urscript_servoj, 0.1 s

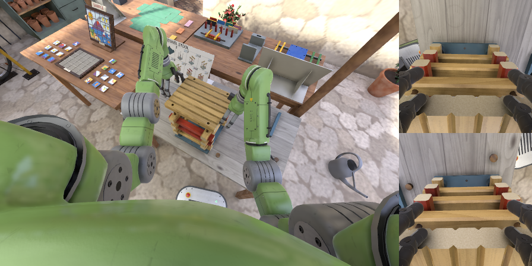R joints -14 -6 60 69 121 157 -30, 503 -53 321, 7 17 -98, -94 33 -1, 100, tips 18 -58 146, 18 58 147, -18 58 146, -18 -58 147. L joints 11 26 59 18 138 136 -79, 611 259 322, -5 -17 -99, 94 -33 1, 100, tips 19 58 146, 18 -58 147, -18 -58 147, -18 58 147. Torso joints 826. Base. Camera 97 14 912, 43 9 -90, 20 -98 0
servoj([-0.2496, -0.1077, 1.0441, 1.2082, 2.1165, 2.7406, -0.5194]) # right
rq_move(53) # right
set_thumb([0.018, -0.058, 0.146]) # right
set_index([0.018, 0.058, 0.147]) # right
set_middle([-0.018, 0.058, 0.146]) # right
set_ring([-0.018, -0.058, 0.147]) # right
servoj([0.1872, 0.4486, 1.0270, 0.3149, 2.4106, 2.3738, -1.3759]) # left
rq_move(53) # left
set_thumb([0.019, 0.058, 0.146]) # left
set_index([0.018, -0.058, 0.147]) # left
set_middle([-0.018, -0.058, 0.147]) # left
set_ring([-0.018, 0.058, 0.147]) # left
set_torso([0.826])
set_base([0.000, 0.000, 0.0000])

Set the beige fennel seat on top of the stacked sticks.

servoj([-0.2563, -0.0906, 1.0042, 1.2354, 2.1449, 2.7200, -0.4859]) # right
set_middle([-0.018, 0.059, 0.146]) # right
set_ring([-0.018, -0.061, 0.146]) # right
servoj([0.1813, 0.4351, 1.0211, 0.3250, 2.4271, 2.3737, -1.3658]) # left
set_index([0.018, -0.058, 0.146]) # left
set_middle([-0.018, -0.060, 0.146]) # left
set_ring([-0.018, 0.060, 0.146]) # left
set_base([0.000, 0.000, -0.0002])
